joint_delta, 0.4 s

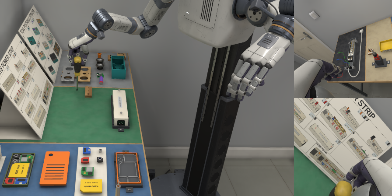R joints -13 36 6 125 12 -83 38, 421 -398 182, -3 -7 -100, 90 -44 0, 15, tips 15 26 124, 16 68 125, 6 44 66, -10 41 59, -22 41 53. L joints -9 75 41 120 78 -89 19, 428 455 466, 0 0 -100, -100 0 0, 96, tips 15 12 123, 21 -106 124, 4 -106 125, -13 -107 122, -28 -104 102. Torso joints 879. Base. Camera 1131 881 846, -58 -65 -49, -78 62 10

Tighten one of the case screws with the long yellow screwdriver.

R547512521548523396516486t501525492i503475492m500500498r500501498l500501498 B500500500
